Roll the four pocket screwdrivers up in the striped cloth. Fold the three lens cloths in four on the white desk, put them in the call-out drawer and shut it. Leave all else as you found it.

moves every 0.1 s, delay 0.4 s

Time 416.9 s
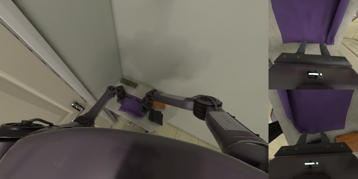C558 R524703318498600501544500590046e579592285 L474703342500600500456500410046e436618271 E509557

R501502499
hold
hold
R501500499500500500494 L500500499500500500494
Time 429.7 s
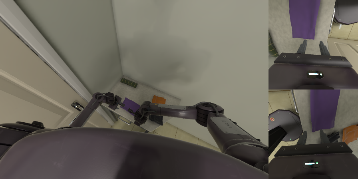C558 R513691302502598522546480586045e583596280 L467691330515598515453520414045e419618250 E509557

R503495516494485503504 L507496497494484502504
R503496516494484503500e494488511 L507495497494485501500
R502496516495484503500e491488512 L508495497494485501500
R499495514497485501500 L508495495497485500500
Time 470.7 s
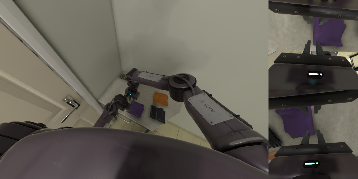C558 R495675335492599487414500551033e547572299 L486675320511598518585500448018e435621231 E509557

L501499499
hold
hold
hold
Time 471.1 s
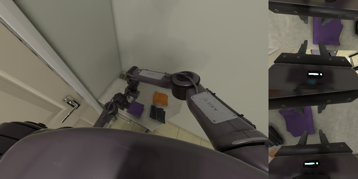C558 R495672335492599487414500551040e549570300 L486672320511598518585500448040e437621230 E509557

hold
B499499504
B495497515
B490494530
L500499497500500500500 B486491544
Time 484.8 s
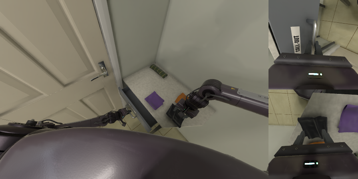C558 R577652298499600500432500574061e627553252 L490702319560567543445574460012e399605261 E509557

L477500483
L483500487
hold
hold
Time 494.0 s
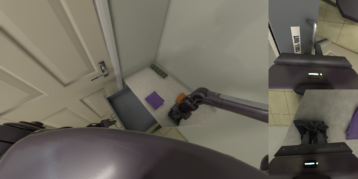C558 R578670301499600500432499573025e624560258 L459702297560568543445574460012e383589252 E509557

hold
hold
R499501499500500500493
hold
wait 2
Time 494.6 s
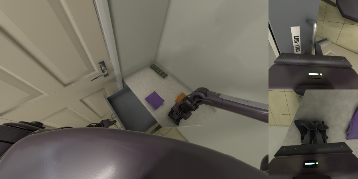C558 R578670301499600500432499574018e624560258 L459702297560568543445574460012e383589252 E509557

R500501499500500500496
hold
hold
hold
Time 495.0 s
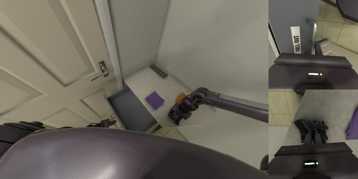C558 R578670301500600500432500574012e624560259 L459702297560568543445574460012e383589252 E509557

R499501499500500500495
R499501499500500500495
hold
hold
hold
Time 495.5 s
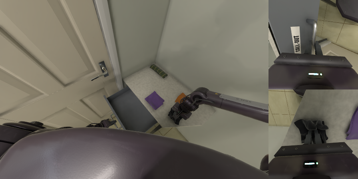C558 R578670301500600500432500574009e624560259 L459702297560568543445574460012e383589252 E509557

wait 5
R500498499
R500495499
R500494499
R499493499
R498490499
R498487499
R497485500
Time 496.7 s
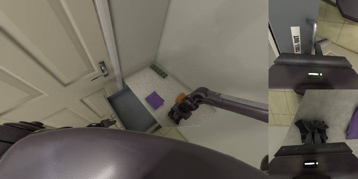C558 R578669301500600500432500573009e624560258 L459702297560568543445574460012e383589252 E509557

R496486500
R497486499
R497486499
R497486499e500492502
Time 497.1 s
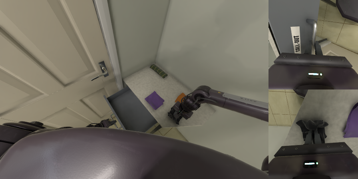C558 R578665301500600500432500574008e625558257 L459702297560568543445574460012e383589252 E509557

R498487499
R498492499
hold
hold
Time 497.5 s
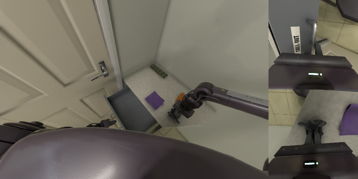C558 R576659301499600500432500574008e626556256 L459702297560568543445574460012e383589252 E509557

hold
hold
hold
hold
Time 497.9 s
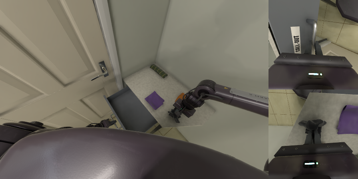C558 R576655301500600500432500574008e626554257 L459702297560568543445574460012e383589252 E509557

hold
R498503499
R496507498
R495509497
R495509497
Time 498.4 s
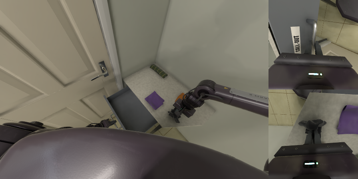C558 R576655301500600500432500574008e626554257 L459702297560568543445574460012e383589252 E509557

R495509497
R495508497
R496507497
R497506498
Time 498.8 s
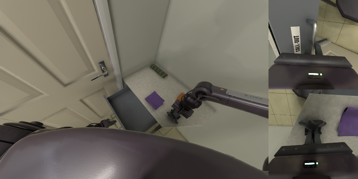C558 R574659300500600500432500574008e625556258 L459702297560568543445573460012e383589252 E509557

R498506498
R498506499
R498506499
R497506499
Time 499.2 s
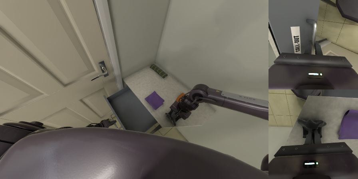C558 R572662299500600500432500574008e624557259 L459702297560568543445573460012e383589252 E509557

R497506498
R498506498
R498505498
R499504499
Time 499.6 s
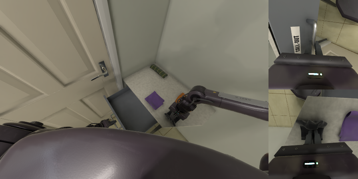C558 R571665299500600500432500574008e624559261 L459702297560568543445573460012e383589252 E509557

R499503499
R499504499
R500504499
R500504498
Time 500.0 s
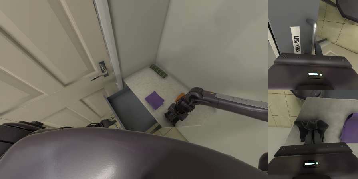C558 R570668299500600500432500574008e623560262 L459702297560568543445573460012e383589252 E509557

hold
R500503499
hold
hold
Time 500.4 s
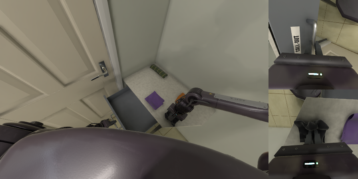C558 R570669299500600500432500573009e623561262 L459702297559568543445573460012e383589252 E509557

R499503499500500500507
hold
R500502498500500500510
R500502498500500500504
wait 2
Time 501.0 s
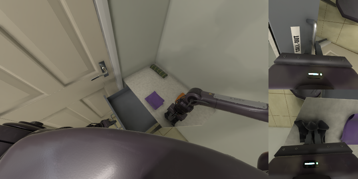C558 R570669299500600500432500573009e622561262 L459702297559568543445573460012e383589252 E509557

hold
hold
hold
hold
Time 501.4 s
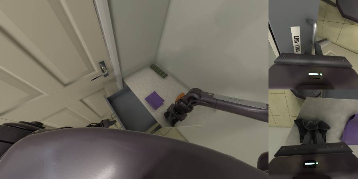C558 R570670298500600500432500573019e622561262 L459702297560568543445573460012e383589252 E509557

R499501500500500500506
hold
hold
R500501499
hold
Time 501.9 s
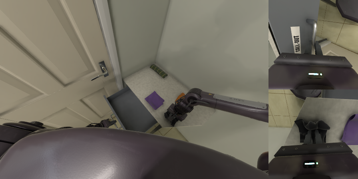C558 R570670298500600500432500573013e622561262 L459702297560568543445573460012e383589252 E509557

hold
R500500499500500500506
hold
R500500499500500500507
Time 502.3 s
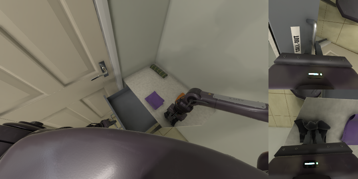C558 R570670299500600500432500573019e622561263 L459702297559568543445573460012e383589252 E509557

hold
R500500499500500500507
hold
R499500499500500500506
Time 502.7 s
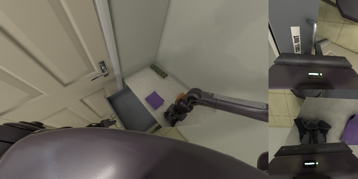C558 R570670299500600500432500574025e622561262 L459702297560568543445573460012e383589252 E509557

hold
R500500500500500500506
hold
R500500499500500500507
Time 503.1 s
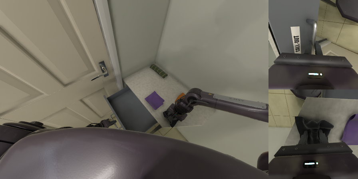C558 R570670298500600500432500573039e622561262 L459702297559568543445573460012e383589252 E509557

hold
R500500499500500500507
hold
hold
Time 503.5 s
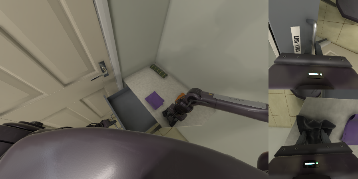C558 R570670299500600500432500573050e622561262 L459702297559568543445573460012e383589252 E509557

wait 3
R499501500
R499501500500500500505
R500501499
hold
hold
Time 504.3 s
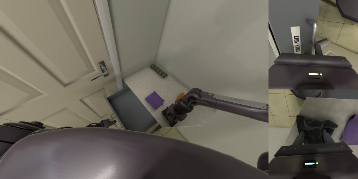C558 R570670298500600500432500573064e622561262 L459702297559568543445573460012e383589252 E509557

hold
hold
hold
hold
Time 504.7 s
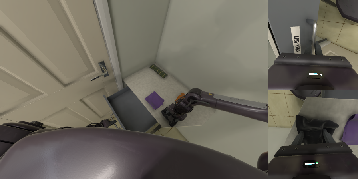C558 R570670299499600500432500573069e622561262 L459702297559568543445573460012e383589252 E509557

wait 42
R500501499500500500504
R499501500
R498501501500500499509
R498501501
R498501501500500500510
R498501501
R498501501
R498501501
R498501501
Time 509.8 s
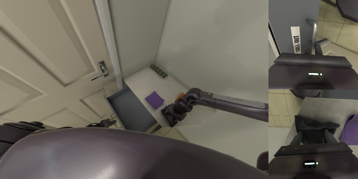C558 R570670299500600500432500573082e622562263 L459702297559568543445573460012e383589252 E509557

hold
hold
hold
R500499500
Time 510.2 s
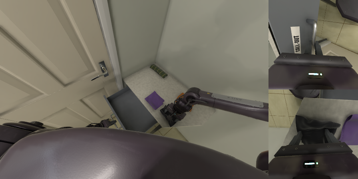C558 R569670300500600500432500573082e621562264 L459702297559568543445573460012e383589252 E509557

R500496500
R500494499
R500493499500500500493
R497488502
R494481505500500500486
R493479506
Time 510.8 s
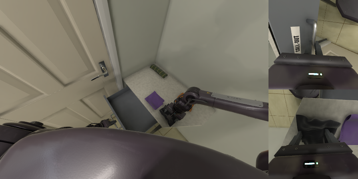C558 R569669300500600500432500573082e621562264 L459702297559568543445573460012e383589252 E509557

R493479506500500500480
R493479506e497489508
R494480505e496490508
R496488503
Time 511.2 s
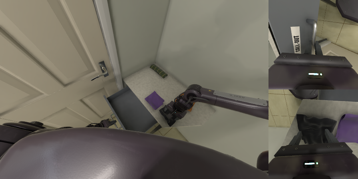C558 R567664301500600500432500573082e621560264 L459702297560568543445573460012e383589252 E509557

hold
hold
hold
hold
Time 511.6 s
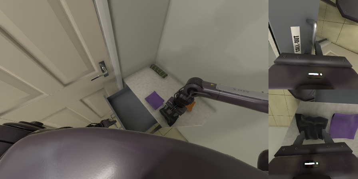C558 R565655304500600500432500573062e621556267 L459702297560568543445573460012e383589252 E509557

hold
R500499499 L500500500500500500518
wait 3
L501500500500500500500
L501499499
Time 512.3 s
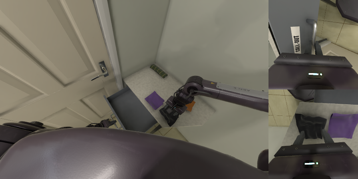C558 R564654305499600500432500573062e621556267 L459702297560568543445573460012e383589252 E509557

hold
hold
L500500499
hold
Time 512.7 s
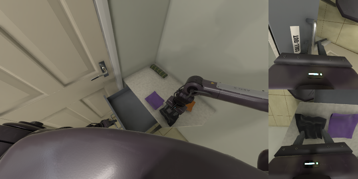C558 R564654305500600500432500573062e621556267 L459702297559568543445573460030e383589252 E509557

hold
hold
hold
L501499499
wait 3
L495493495
L489486491
L486483489
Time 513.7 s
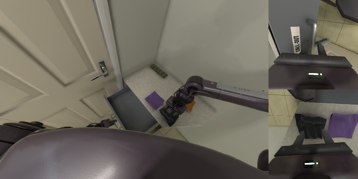C558 R564654305500600500432500573062e621556267 L459702297559568543445573460030e383589252 E509557

R500500500 L487481490
R496500506 L493471493
R492499512 L500459497
R491499516 L503454499
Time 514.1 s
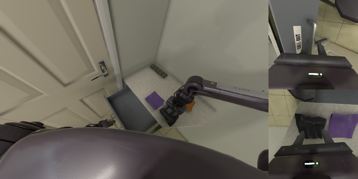C558 R564654305500600500432500573062e621556267 L456698295559568543445573460030e381586251 E509557

R491499516 L503454499
R490499515 L503454498
R491500515 L507457499501500499506
R491503515500501500500 L523474504502500497500
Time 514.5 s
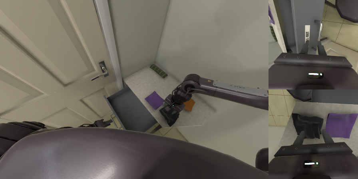C558 R562654308500600500432500573062e619556270 L454684292559568543445573460030e375574253 E509557

R490505516500503500500 L540492510504500495512
R489506517501503500500 L549500514505500493500
R490506517501503500500 L549501515505500493513
R490506516500503500500 L549500513505500494500
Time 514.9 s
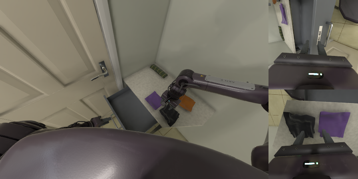C558 R558654316500600500432500574062e614557276 L457665292560568543445574460030e372557257 E509557

R490506516500503500500 L549500513505500494506
R490506516500503500500 L548500513505500493500e523543500
R490506516501503500500 L548500513505500493506
R490506517501503500500 L548500513505500493500
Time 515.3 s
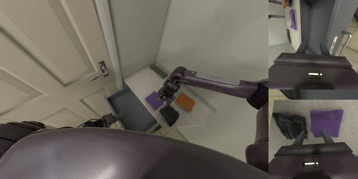C558 R553657323500600500436500577062e608559282 L478665299566558548453581466048e375573254 E509557

R491506515500503500500 L545500511504500494500
R494507508500502500500 L527499506503500497500
R498508502 L508500501
R500508499
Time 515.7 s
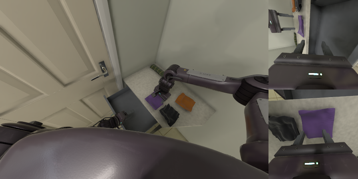C558 R548660331500600500439500579062e601561287 L499665305571547552462588472060e385592252 E509557

R500508499
R500509499
R501509499 L500499499
R501506499
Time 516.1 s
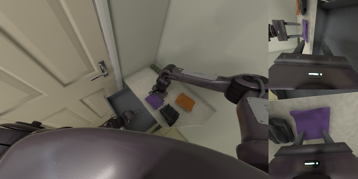C558 R546664334500600500441500581062e596563290 L509665307573542554465591475060e393601252 E509557

R500503499
R500503499
R500503499
R500503499
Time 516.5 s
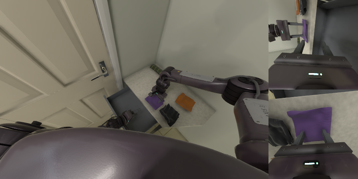C558 R547668335500600500441500581062e595565290 L509665307573542553465591475060e393601252 E509557

R500502499
R500501499
hold
hold
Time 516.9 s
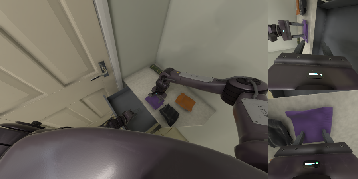C558 R546669335500600500441500581062e595566290 L509665307573542553465591475060e393601252 E509557

hold
R497501497e497498502
R494501494
R491500491
R489500490
R488501490
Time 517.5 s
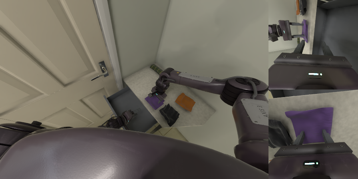C558 R546670335500600500441500581062e595566290 L509665307573542553465591475060e393601252 E509557

R488501490
R488500489
R488500489
R488501490
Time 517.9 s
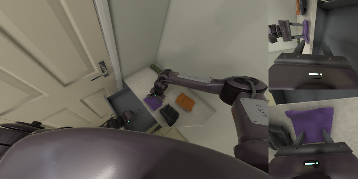C558 R543670332500600500441500581062e594566291 L509665307573542553465591475060e393601252 E509557

R488501491
R488500490
R489500490
R493501494
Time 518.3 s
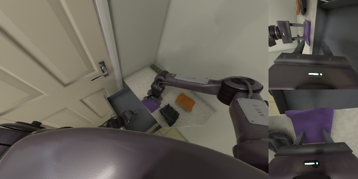C558 R538670328500600500441500581062e592568291 L509665307573542553465591475060e393601252 E509557

hold
hold
hold
L508507505501500498505
